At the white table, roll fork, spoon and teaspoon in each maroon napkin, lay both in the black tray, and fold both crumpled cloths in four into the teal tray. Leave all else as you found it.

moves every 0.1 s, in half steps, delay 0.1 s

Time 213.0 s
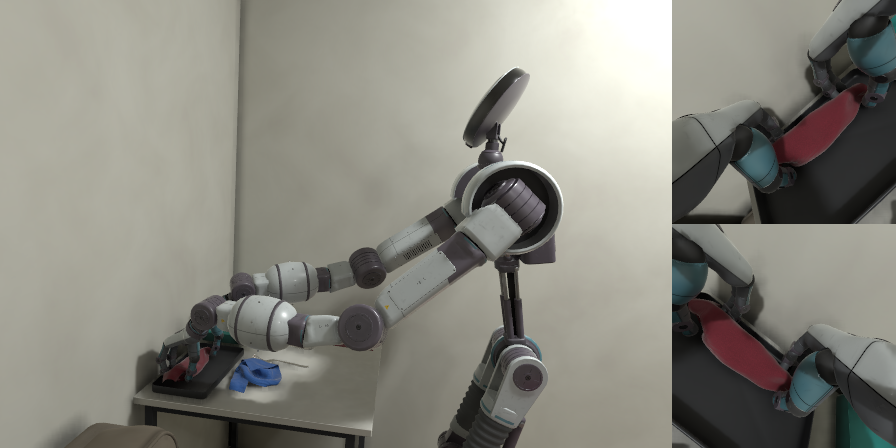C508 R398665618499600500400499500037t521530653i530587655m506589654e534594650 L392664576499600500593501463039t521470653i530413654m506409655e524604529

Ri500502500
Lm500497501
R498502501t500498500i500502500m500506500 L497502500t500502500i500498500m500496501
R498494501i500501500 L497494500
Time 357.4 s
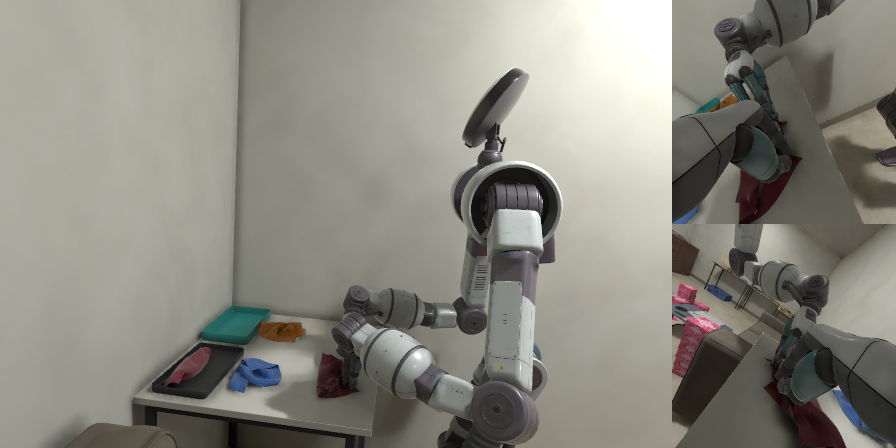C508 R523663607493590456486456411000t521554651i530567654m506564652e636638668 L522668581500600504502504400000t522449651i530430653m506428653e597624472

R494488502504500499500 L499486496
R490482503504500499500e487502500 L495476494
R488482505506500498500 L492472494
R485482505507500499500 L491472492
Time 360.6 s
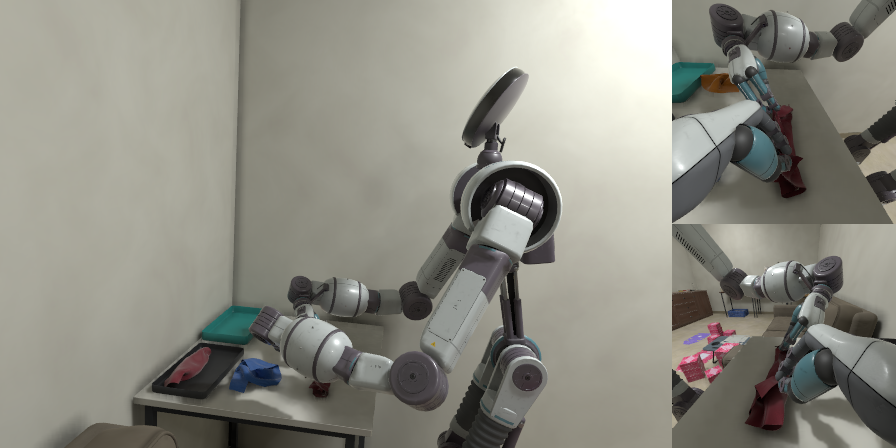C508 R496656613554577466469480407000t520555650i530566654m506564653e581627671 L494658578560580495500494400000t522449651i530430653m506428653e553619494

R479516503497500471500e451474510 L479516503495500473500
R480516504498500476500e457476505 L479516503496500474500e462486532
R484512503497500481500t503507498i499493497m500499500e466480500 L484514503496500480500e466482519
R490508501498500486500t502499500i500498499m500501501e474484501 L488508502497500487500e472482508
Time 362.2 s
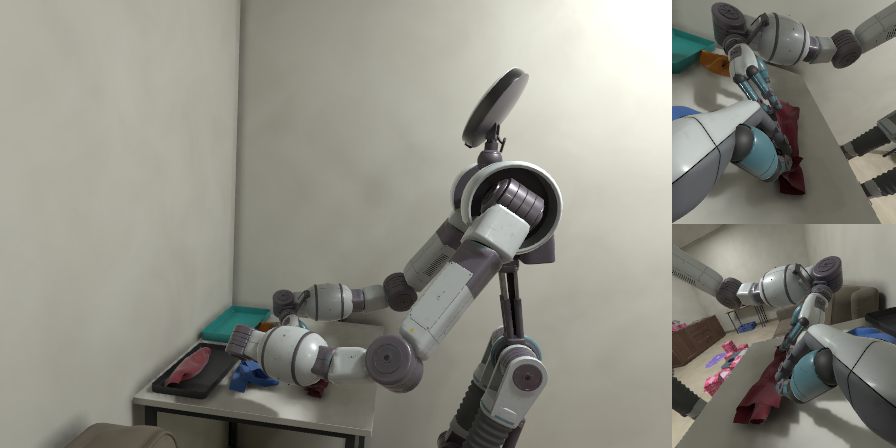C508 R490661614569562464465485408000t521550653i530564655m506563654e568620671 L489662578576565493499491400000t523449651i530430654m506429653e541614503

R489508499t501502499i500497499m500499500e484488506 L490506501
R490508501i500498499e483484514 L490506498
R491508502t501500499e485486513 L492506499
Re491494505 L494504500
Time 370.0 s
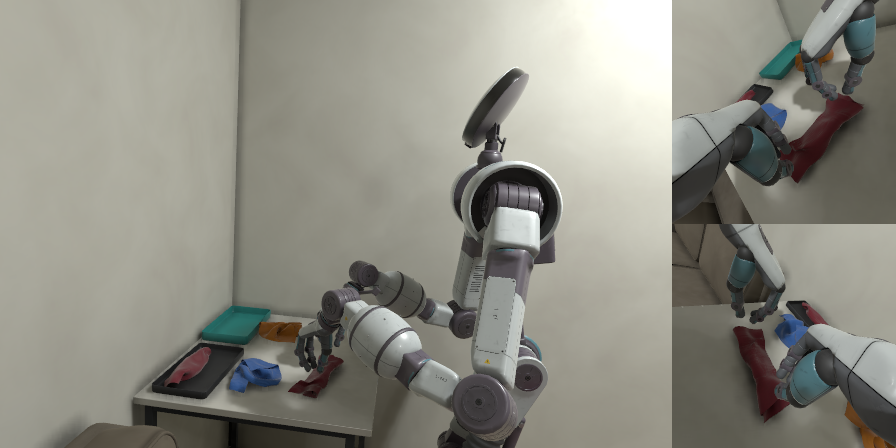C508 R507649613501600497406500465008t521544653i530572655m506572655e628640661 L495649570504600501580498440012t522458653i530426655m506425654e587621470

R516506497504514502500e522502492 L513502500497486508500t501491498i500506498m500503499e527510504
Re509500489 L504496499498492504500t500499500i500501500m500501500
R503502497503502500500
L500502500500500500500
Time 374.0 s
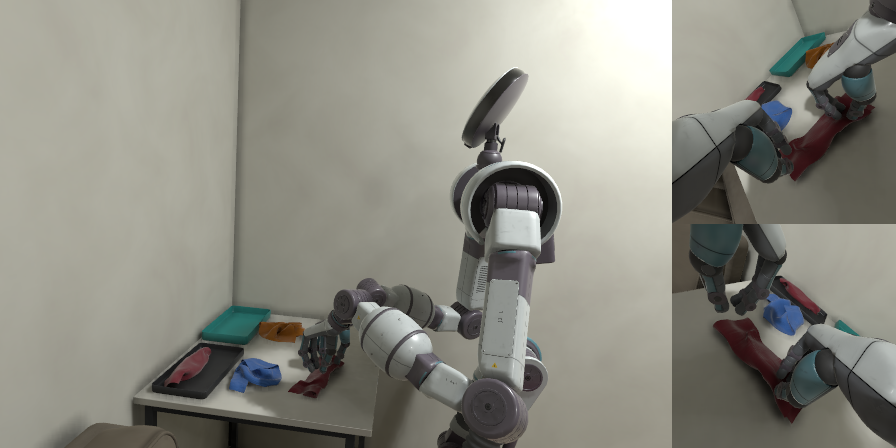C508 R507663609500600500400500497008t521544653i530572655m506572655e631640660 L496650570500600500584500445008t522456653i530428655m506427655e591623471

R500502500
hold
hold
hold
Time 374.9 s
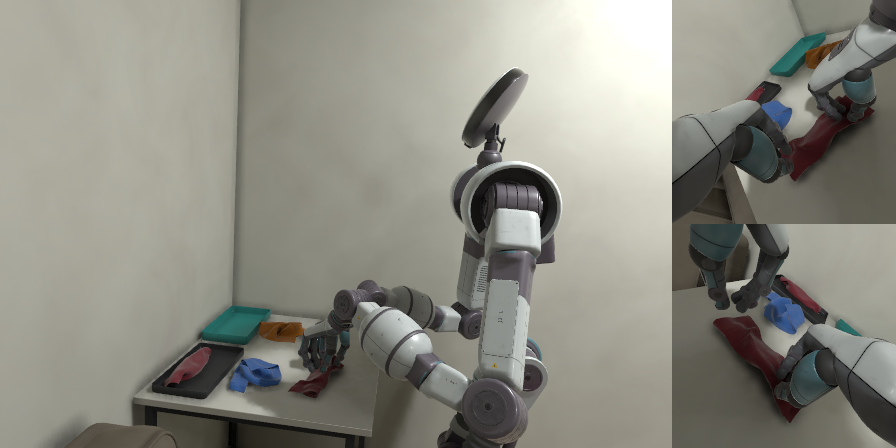C508 R507663609500600500400500497008t521544653i530572654m506572654e632640660 L496650570500600500584500445008t522456653i530428655m506427655e591623471

hold
hold
R500504500
R500508500
hold
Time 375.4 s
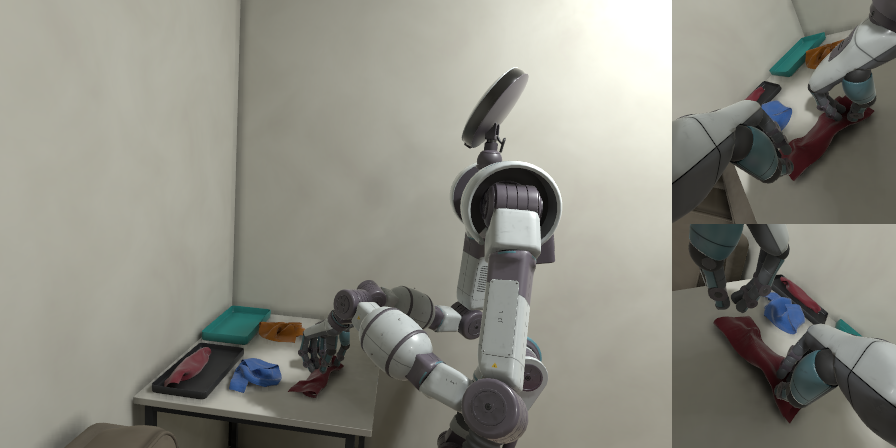C508 R507664609500600500400500497008t521544653i530572654m506572654e632640660 L496650570500600500584500445008t522456653i530428655m506427655e591623471

Rm499501500
hold
R500502500
hold
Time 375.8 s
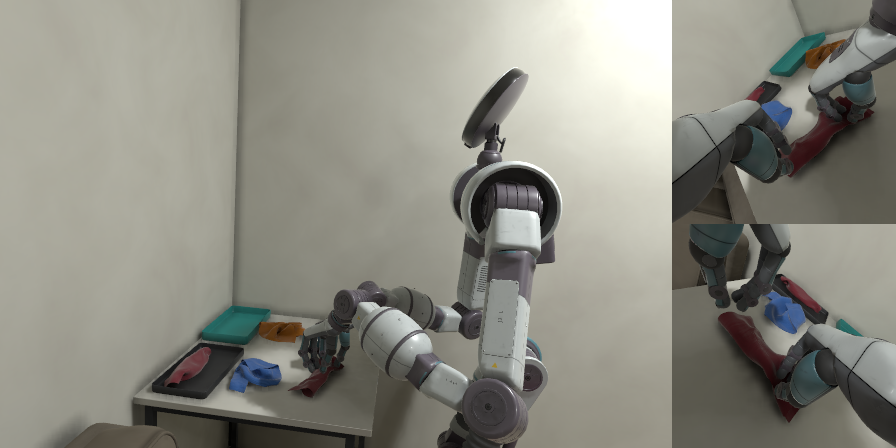C508 R507664608500600500400500497008t522544653i530572654m505572654e632640660 L496650570500600500584500445008t522456653i530428655m506427655e591623471

Rm500501501
R500504500
R500508500
Rm501501501
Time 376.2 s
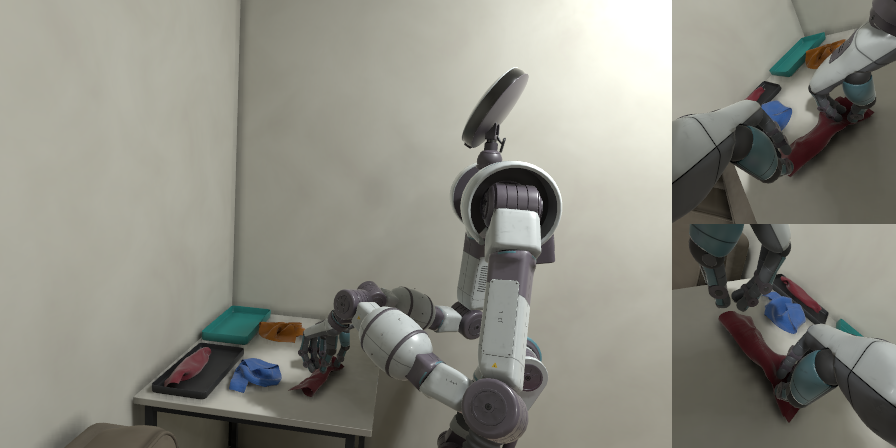C508 R507665608500600500400500497007t522544653i530572654m505572654e632640660 L496650570500600500584500445008t522456653i530428655m506427655e591623471

hold
hold
Rm500502501
hold
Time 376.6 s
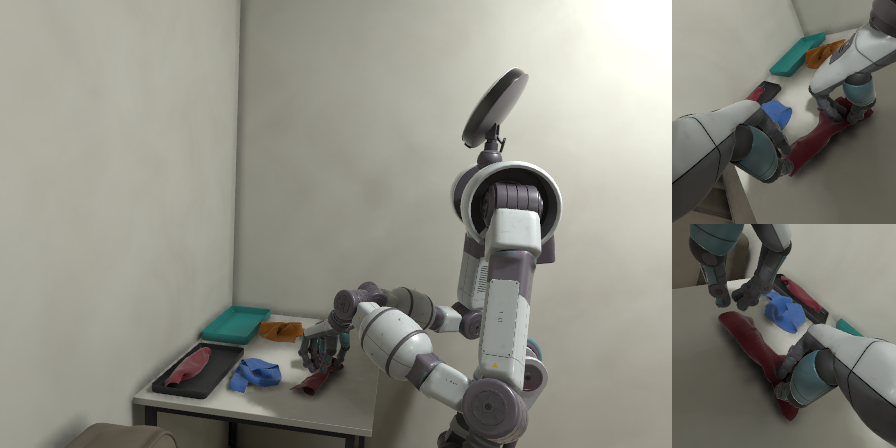C508 R507665608500600500400500497007t522544653i530572654m506571654e632640660 L496650570500600500584500445008t522456653i530428655m506427655e591623471

R498502501
R496498501m500503502
R491496502i500501501
R490496503m499502501
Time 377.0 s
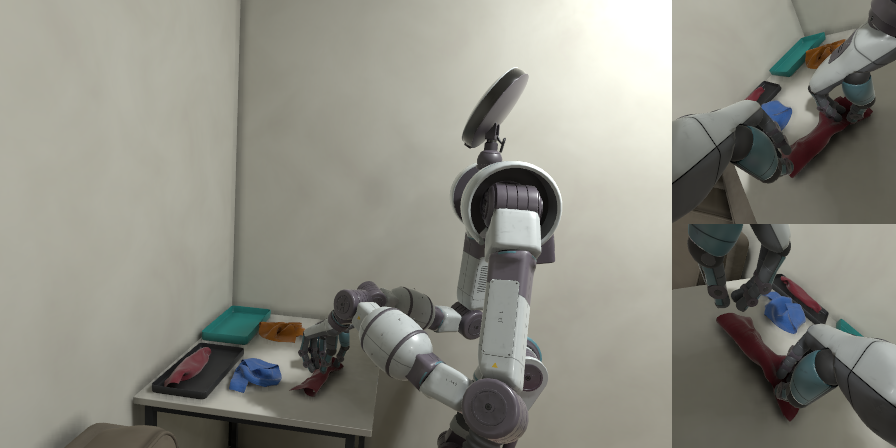C508 R506664609500600500400500497008t522544653i530572655m506573655e631640660 L496650570500600500584500445008t522456653i530428655m506427655e591623471

R490498503
R488498502i500499500
R487498503
R487498503
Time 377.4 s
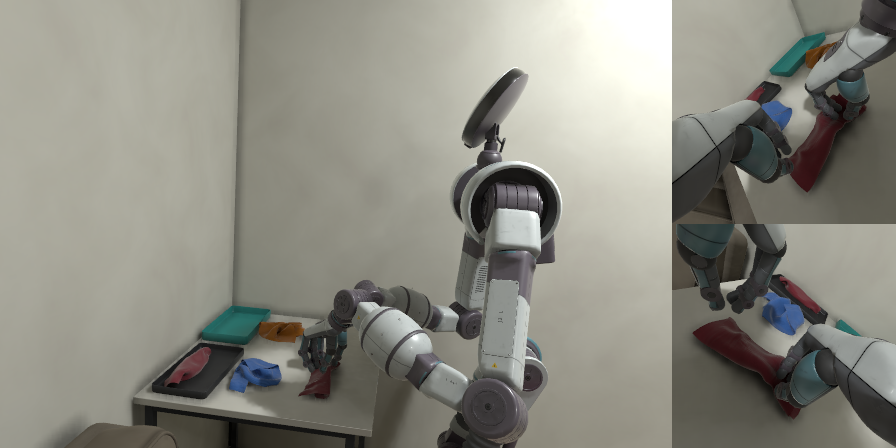C508 R504664609500600500400500497008t522544653i530572655m505573655e629640660 L496650570500600500584500445008t522456653i530428655m506427655e591623471

R487500503m500499500
R487500503
R488500502m501499499
R488500502
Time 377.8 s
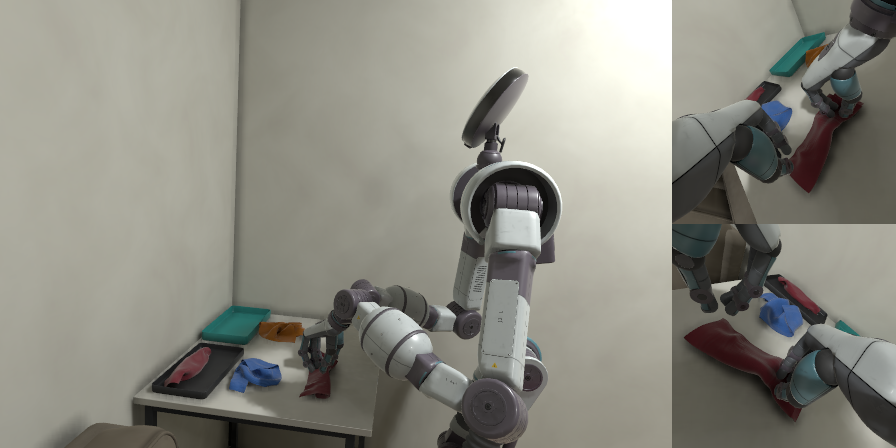C508 R501664610500600500400500497008t522544653i530572655m505572655e627640660 L496650570500600500584500445008t522456653i530428655m506427655e591623471

R487500503
R487500503
R490500503
hold
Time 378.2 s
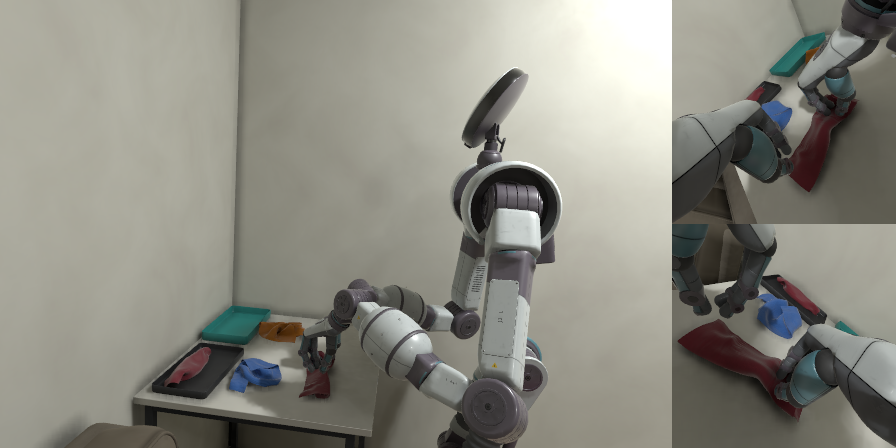C508 R499663610500600500400500497007t522544653i530572655m506572654e625640660 L496650570500600500584500445008t522456653i530428655m506427655e591623471

hold
hold
hold
R498492501t500499500i500502500m499502501 L500500500500498500500t500503500i500497500m500498500
R498484501 L500502500500494500500t500502500i500499500m500499500
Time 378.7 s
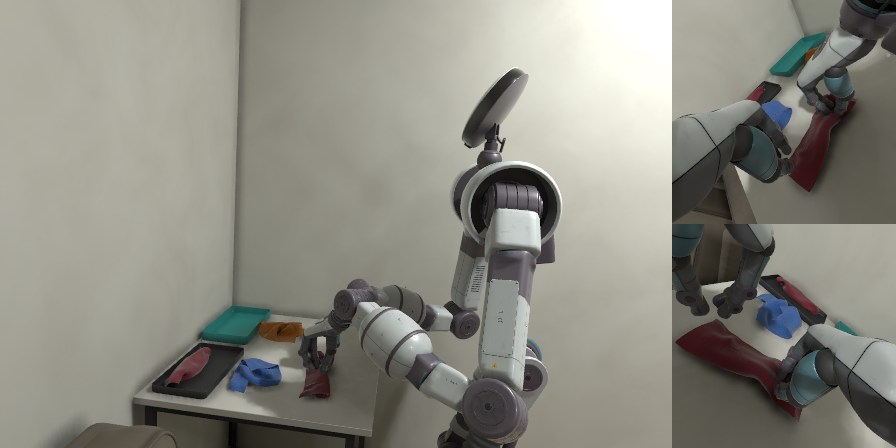C508 R499663611500600500400500497008t522544653i530572655m506572654e624640660 L496650570500600500584500445008t522456653i530428655m506427655e591623471

R498478501t500498500i500502499m500502500 L500502500500492500500t500505500i500496500m500496500
R500478503t500499500 L500502500500492500500t500501500i500499500m500499500
R501482504500498500500t500496500i500504500m500503500 L502502499500494500500t500504500i500496500m500496500
R502488506500496500500t500499500i500502500m500501500 L502502499498494501500t500501500i500499500m500499500
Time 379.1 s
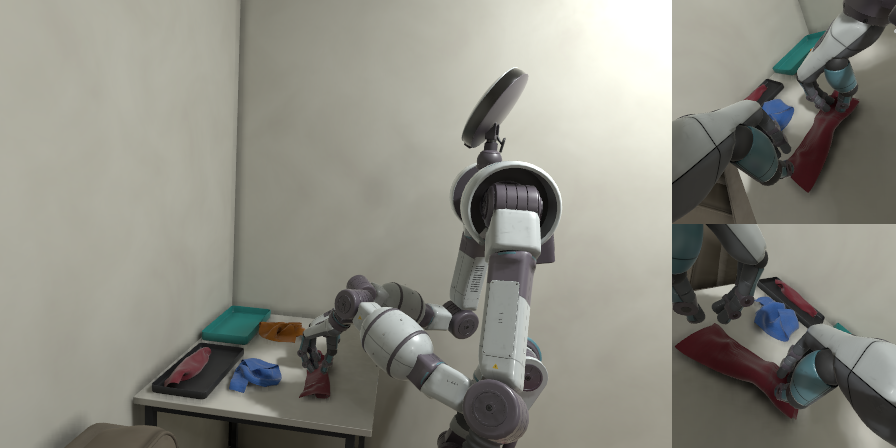C508 R498659611500600500400500497011t521542653i530573654m506574654e623640661 L496650570500600500586500450015t521460653i530425655m506424655e593624473

R502490506500494500500t500496500i500505500m500504500 L501502502500494500500t500504500i500496500m500496500
R501490507500494500500t500499500i500501500m500501500 L501500502500494500500t500501500i500499500m500499500
R501490507500494500500t500495500i500504500m500505500 L500502500500492500500t500504500i500496500m500496500
R501490507500492500500t500498500i500501500m500501500 L500502500500492500500t500501500i500499500m500499500
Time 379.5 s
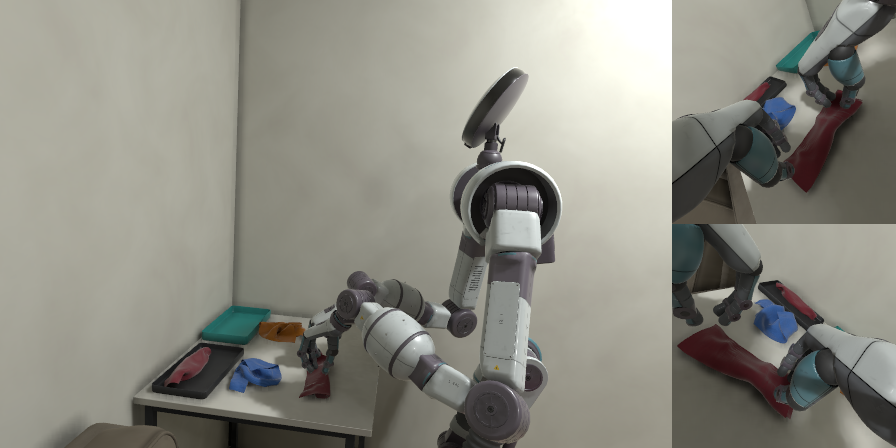C508 R499657612500600500400500493018t521539653i530578654m506577654e622639664 L497651570500600500589500454020t521462653i530422655m506421655e594625475

R501490507500492500500t500495500i500504500m500505500 L500502500500494500500t500504500i500496500m500496500
R501490507500494500500t500499500i500501500m500501500 L502502499498494501500t500501500i500499500m500499500
R502490506500494500500t500496500i500504500m500504500 L502502499500492500500t500504500i500496500m500496500
R504490507500494500500t500499500i500501500m500501500 L503502500500492500500t500501500i500499500m500499500
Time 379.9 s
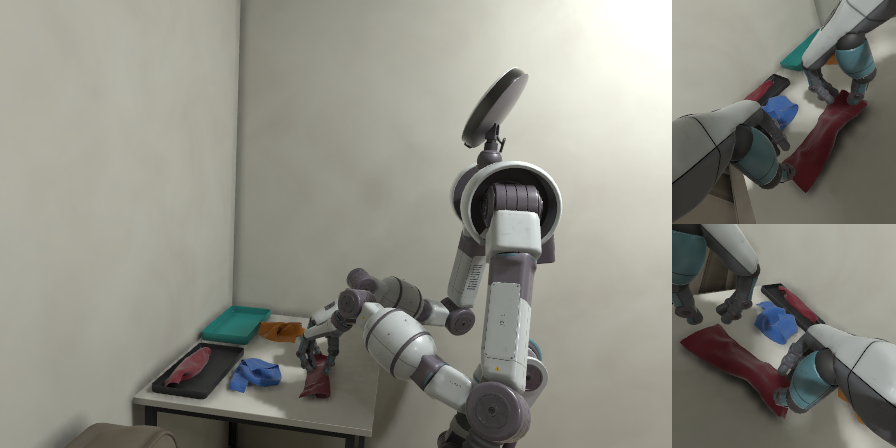C508 R499655614500600500401500488025t521535653i530580654m506581654e622638667 L497651570500600500591500458026t521465653i530419655m506418655e596627477

R502492509500494500500t500495500i500505500m500504500 L501502502500494500500t500504500i500496500m500496500
R501492507499494498500t500499500i500501500m500501500 L501502502500494500500t500501500i500499500m500499500
R501494504t500496500i500504500m500504500 L500502500500494500500t500504500i500496500m500496500
Rt500499500i500501500m500501500 L500502500500492500500t500501500i500499500m500500499
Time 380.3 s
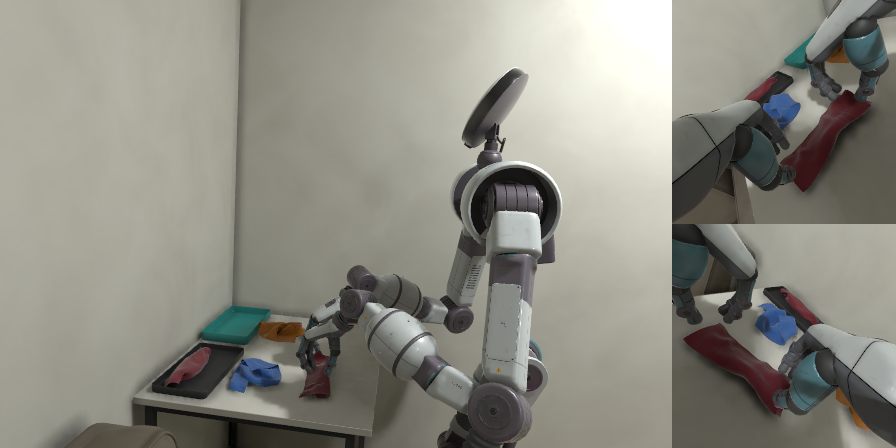C508 R499653615500600500401500483031t521532653i530584654m506584654e621638670 L497651570500600500593500463032t521468653i530416655m506415655e597628479

Rt500496500i500504500m500505500 L502502499500492500500t500504500i500496500m500497500
Rt500499500i500501500m500501500 L502502499498494501500t500501500i500499500m500499500
Rt501496500i500504500m500504500 L500502500498494501500t501504500i500496500m500496500
Rt501499500i500501500m500501500 L501502502500494500500t501501500i500499500m500499500
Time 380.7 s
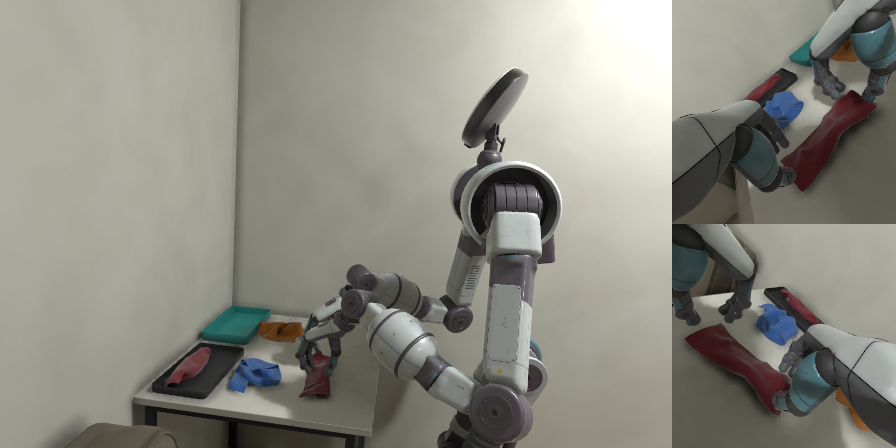C508 R500653615500600500401500483037t521529653i530587654m506587655e621638670 L497652570500600500595500467037t521471653i530413655m506413654e598629480

Rt500495500i500504500m500504500 L500502500500494500500t500504500i500497500m500496500
Rt500499500i500501500m500501500 L500502500500494500500t500501500i500499500m500499500
Rt500495500i500504500m500504500 L500502500500492500500t500505500i500496500m500496500
Rt500499500i500501500m500501500 L502502499499492498500t500501500i500499500m500499500
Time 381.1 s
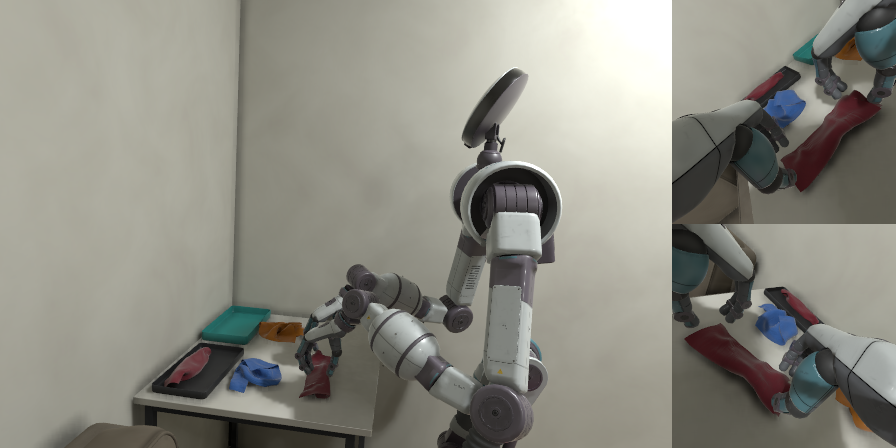C508 R500653615500600500401500483043t521526653i530590654m506590655e621638670 L497652570500600500596500472043t521473653i530410655m506410654e600630483

Rt500495500i500504500m500504500 L503502500499494498500t500504500i500497500m500496500
Rt500493500i500507500m500506500 L501500502500494500500t500506500i500494500m500494500
Rt500490500i500510500m500510500 Lt500510500i500491500m500491500
Rt500489500i500511500m500511500 Lt500511500i500489500m500489500
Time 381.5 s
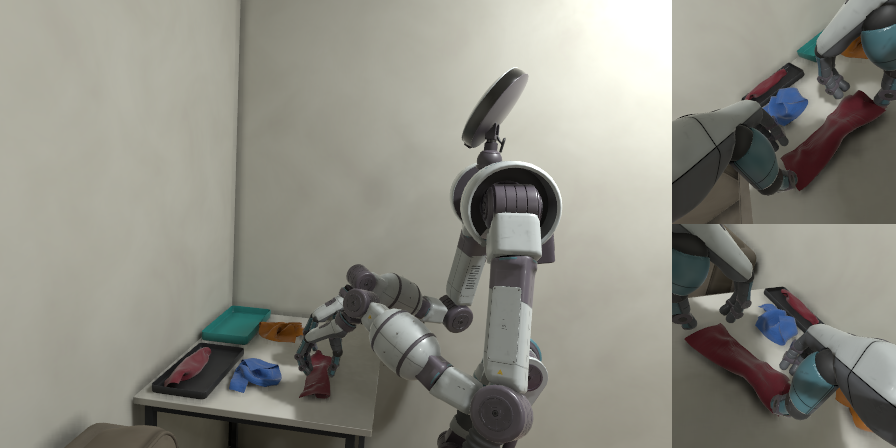C508 R500653615500600500401500483054t521521653i530596654m506595655e621638670 L497652570500600500597500477053t521478653i530405655m506405654e600631485

Rt500491500i500508500m500509500 Lt500512500i500489500m500489500
Rm500505500 Lt500509500i500492500m500492500
Li500495500m500495500
hold
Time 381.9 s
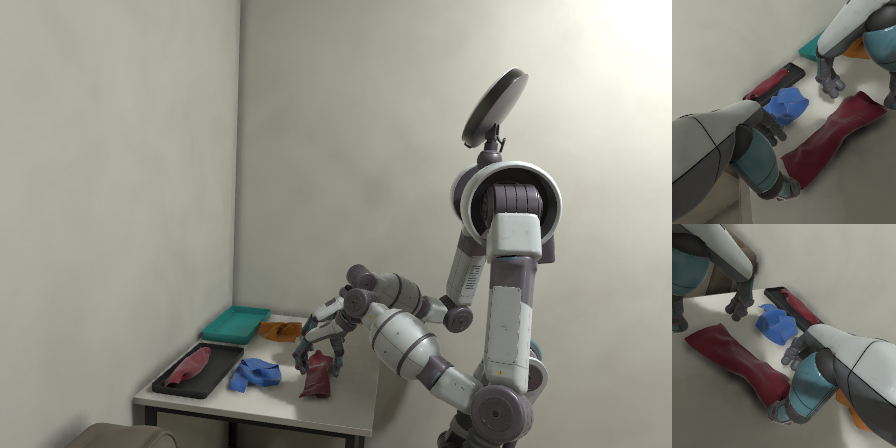C508 R500653615500600500401500483074t521511653i530605654m506605655e621638670 L497652570500600500597500477078t521491653i530393655m506393654e600631484

Ri500501500 L500502500
R497504497 L500506503
R495508494t500499500i500501500m500501500 L501508504500498500500t500502500i500498500m500498500
R492514491500498500500i500501500m500502500 L500512506
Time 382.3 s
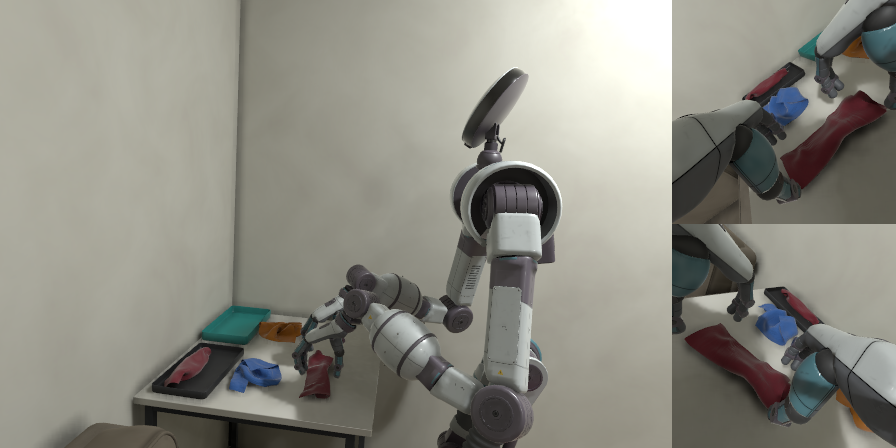C508 R499653615500600500401500483075t521510653i530606654m506606655e621638669 L497653571500600500597500477081t521493653i530392655m505391654e601631485

R492516491t500499500i500501500 L500516506
R492518491500498500500t500499500i500502500 L500518506500498500500t500502500i500499500m500499500
R494516492t500498500m500501500 L501518504
R496518495 L500516503
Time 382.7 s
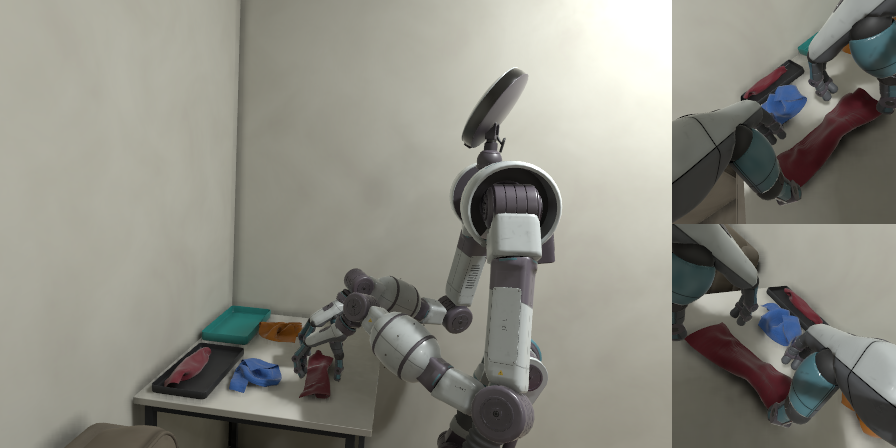C508 R497657613500600500402500482078t521508653i530608654m506608655e620638668 L498657572500600500598500479085t521495653i530390655m505390654e602632487

R499520498501498502500 L501518502
R500520500 L500518500
R501520502500500500500 L500518500
R500518500 L500516500
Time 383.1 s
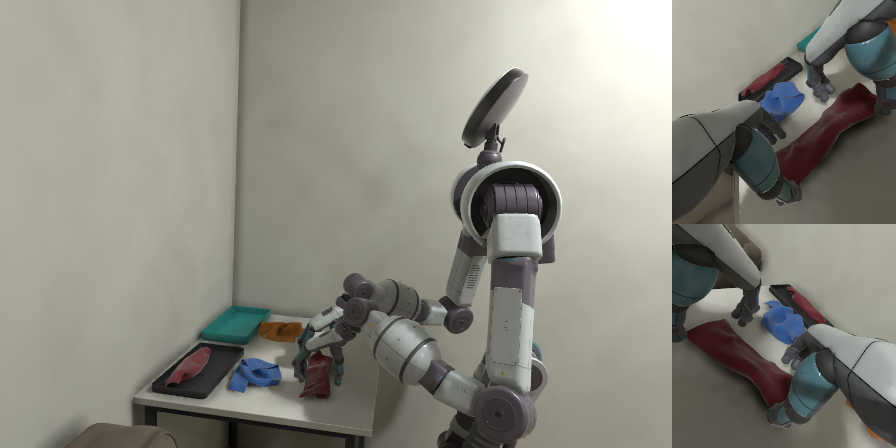C508 R497661613500600500402500481079t521508653i530608654m506608655e621638668 L497660572500600500598500479085t521495653i530390655m505390654e603632487

R500518500 L500516500
R500514500 L500514500
R500510500 L500510500
R500506500
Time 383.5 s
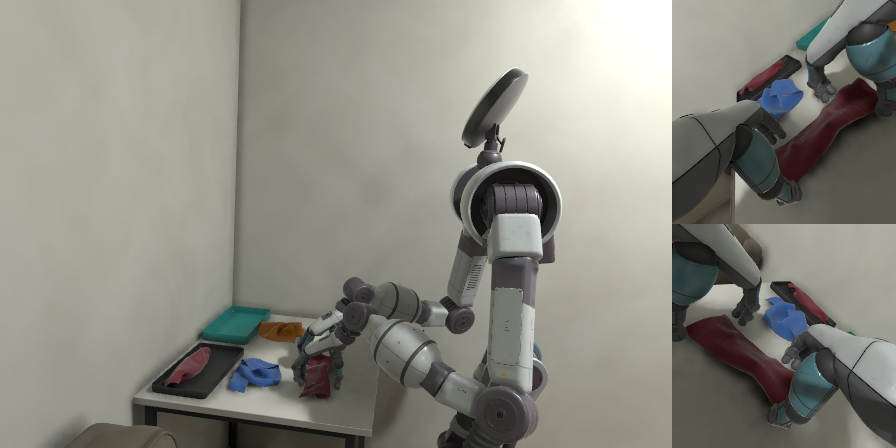C508 R497664613500600500402500481079t521508653i530608654m506608655e622638668 L497663572500600500598500479085t521495653i530390655m505390654e604632487

hold
hold
hold
R500506500 L500508500
R500514500 L500514500
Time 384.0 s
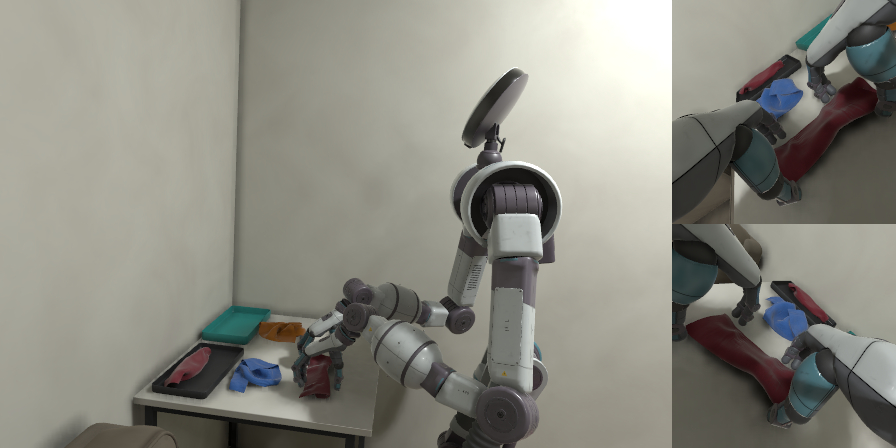C508 R497665613500600500402500481079t521508653i530608654m506608655e622638668 L497664572500600500598500479085t521495653i530390655m505390654e605632487

R500520500 L501522502
R500520500 L500520500
R500514500 L500514500
hold
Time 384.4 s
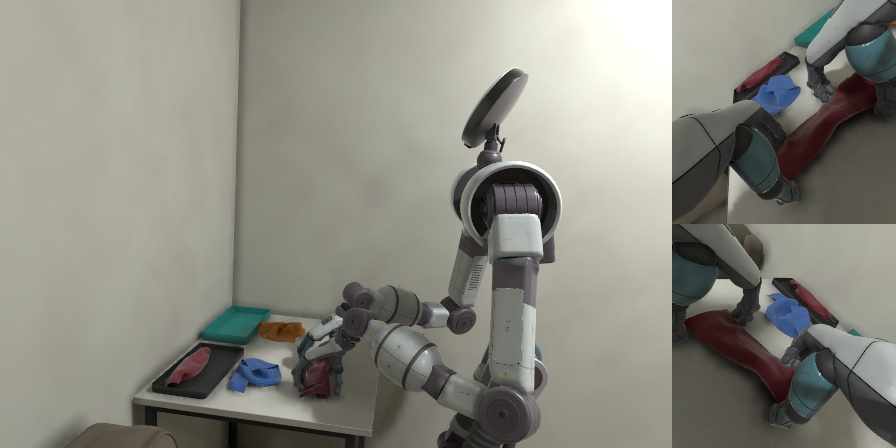C508 R497668613500600500402500482079t521508653i530608654m506607654e624638668 L497668572500600500598500479085t521495653i530390655m505390654e606633487

Rm500501500 L500502500
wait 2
Rm500502500 Lm500499500
R500502500
R500504500m501502501 L500502500
R500506500 L500504500
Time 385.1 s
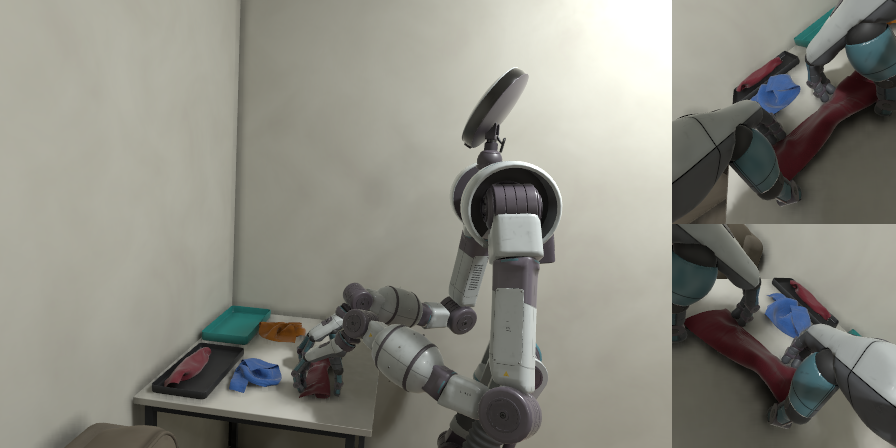C508 R497668613500600500402500482080t521508653i530608654m506608654e624638668 L498668572500600500598500479086t521495653i530390655m505389654e606633487

Ri499501500
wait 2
Rt500502500i500498500m500499500 Li500501500m501502501
Rt500503500 Li499500500m500501500
Rt501509500i500494500m500497500 Lt501493500i500504500m500503500
